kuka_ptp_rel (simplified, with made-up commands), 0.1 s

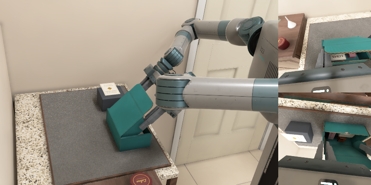R joints 43 68 -66 137 26 -64 66, 547 -291 136, 67 16 -72, -19 98 4, 12. L joints 86 -9 -115 110 -134 102 141, 525 -98 122, 69 15 -71, 25 -97 4, 2. Torso joints 766. Base. Camera 717 901 901, -14 -84 -52, -99 11 8

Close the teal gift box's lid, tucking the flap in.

R: PTP_REL {A1 3.32, A2 0.47, A3 -0.13, A4 -3.63, A5 7.91, A6 2.22, A7 -8.28}
L: GRIP(0.4)
